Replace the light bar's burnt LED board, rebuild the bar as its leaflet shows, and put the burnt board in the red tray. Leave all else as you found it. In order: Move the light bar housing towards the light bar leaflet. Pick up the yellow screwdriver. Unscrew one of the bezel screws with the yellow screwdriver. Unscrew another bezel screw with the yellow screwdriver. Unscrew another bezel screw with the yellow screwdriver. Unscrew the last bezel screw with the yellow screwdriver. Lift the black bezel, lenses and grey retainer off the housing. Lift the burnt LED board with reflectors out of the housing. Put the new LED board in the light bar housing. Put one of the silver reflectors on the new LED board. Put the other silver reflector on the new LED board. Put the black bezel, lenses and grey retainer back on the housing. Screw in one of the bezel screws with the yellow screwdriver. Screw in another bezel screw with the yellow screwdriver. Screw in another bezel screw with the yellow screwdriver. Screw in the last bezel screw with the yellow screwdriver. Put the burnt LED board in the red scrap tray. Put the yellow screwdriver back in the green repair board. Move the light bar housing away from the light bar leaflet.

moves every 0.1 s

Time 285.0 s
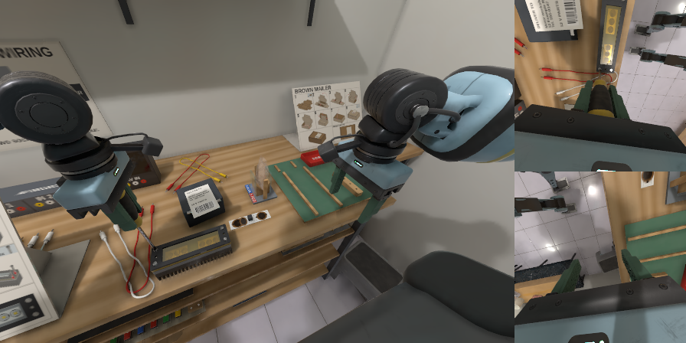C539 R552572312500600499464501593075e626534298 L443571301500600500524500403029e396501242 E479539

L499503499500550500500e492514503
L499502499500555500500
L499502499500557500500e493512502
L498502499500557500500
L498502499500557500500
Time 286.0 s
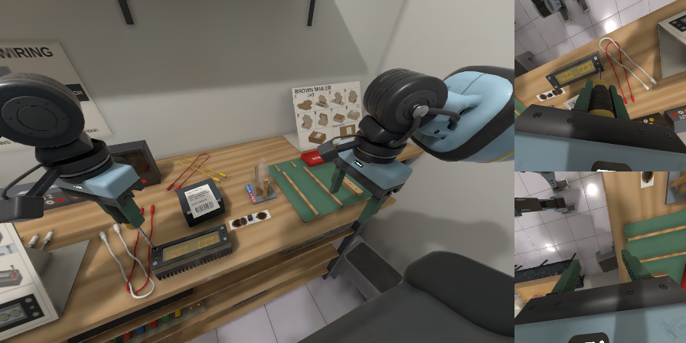C539 R552572312500600499464500593075e626534298 L443571301501600500407501536029e389514245 E479539

L498502502500557501500e498511504
L498502502501557501500
L498502502501558501500e498508502
L499502502501557501500
L499502502501557501500e499509503
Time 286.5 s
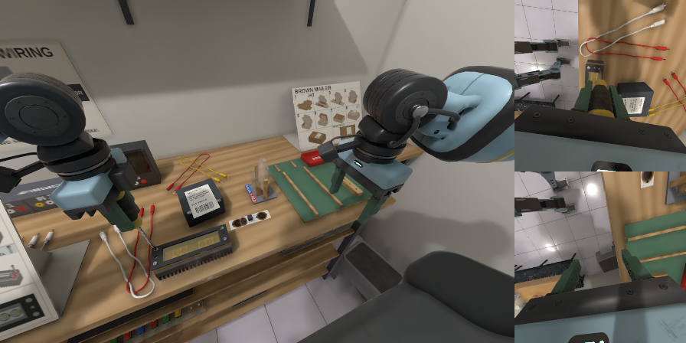C539 R552573312500600499464500593075e626534298 L442571302501600500486500599029e388520246 E479539

L499502502501557501500
L500502502501557500500e499507502
L500502502501558500500
L500502501501558500500
L501502501501557500500e499508502
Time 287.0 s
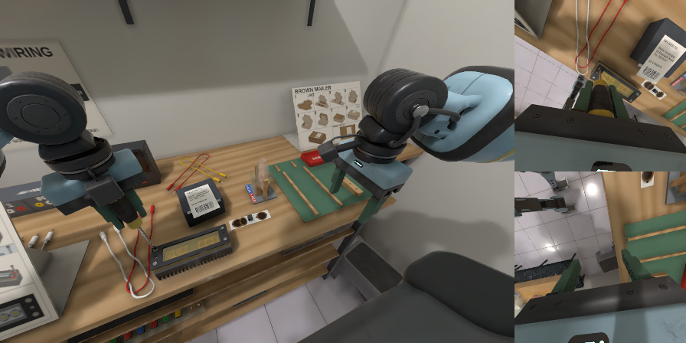C539 R552572312500600499464501593075e626534298 L443571302501600500580500560029e387525248 E479539

L501502501501557500500
L501502500501555500500e500506502
L501502500501539500500
L500501500500518500500
L500497500500493500500
